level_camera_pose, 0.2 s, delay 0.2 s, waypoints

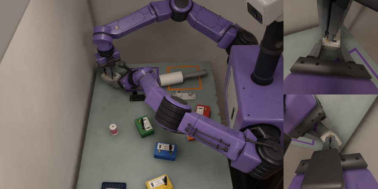R -215 952 948, 1 100 0, -89 0 -46, 8. L -193 993 945, -66 55 51, 61 0 79, 54. Base. Camera 1815, -6 76 65, 100 8 0
R446738487501600500411500454008 L452748486434555551561500579054 B500500500

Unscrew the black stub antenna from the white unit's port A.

R446738487501600500445500417000 L452748486434555551561500579044
